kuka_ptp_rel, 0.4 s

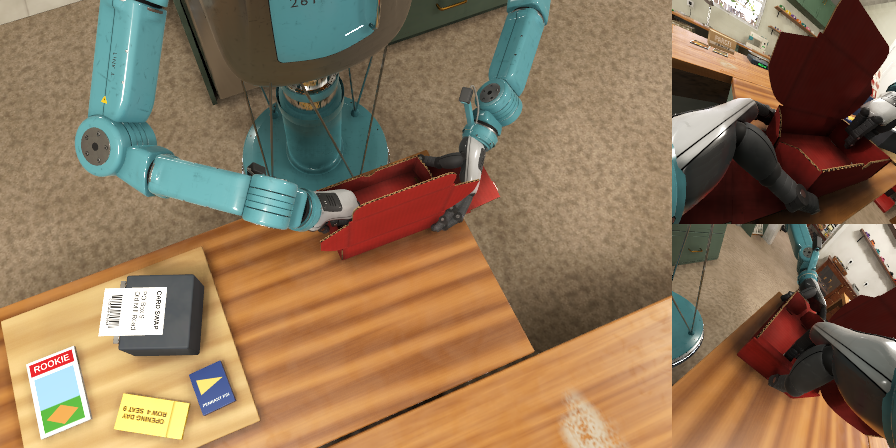R joints 51 36 -50 102 76 -75 -42, 456 -115 34, 3 -4 -100, 2 100 -4, 6, tips 16 31 125, 16 59 124, 7 45 62. L joints 22 41 -45 103 86 -14 24, 459 60 22, -3 -93 -37, -100 5 -3, 96, tips 16 24 116, 22 -117 119, 5 -109 125. Torso joints 269. Base. Camera 784 -237 930, -34 13 -93, 37 93 -1

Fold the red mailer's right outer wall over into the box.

R: PTP_REL {A1 0.01, A2 -0.02, A3 0.01, A4 -0.06, A5 0.02, A6 -0.01, A7 -0.04}
R: GRIP(23.3)
R: SET_thumb({thumb_x -0.1, thumb_y -7.4, thumb_z 0.4})
R: SET_index({index_x -1.2, index_y 16.5, index_z 1.4})
R: SET_middle({middle_x 0.0, middle_y -1.4, middle_z 10.4})
